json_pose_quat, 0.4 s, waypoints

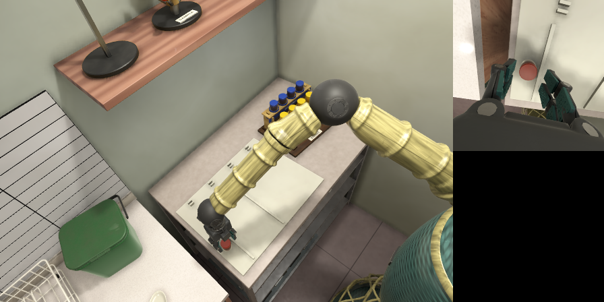R 681 252 89, 0 0 -100, -14 -99 0, 56. Base. Camera 274 438 1123, 51 -38 -77, -74 -65 -16
{"arm": {"position": [0.681, 0.252, 0.089], "rotation": [0.002, 0.997, -0.071, 0.000], "gripper": 0.056}, "base": [0.000, 0.000, 0.000]}

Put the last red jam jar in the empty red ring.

{"arm": {"position": [0.681, 0.252, 0.050]}}
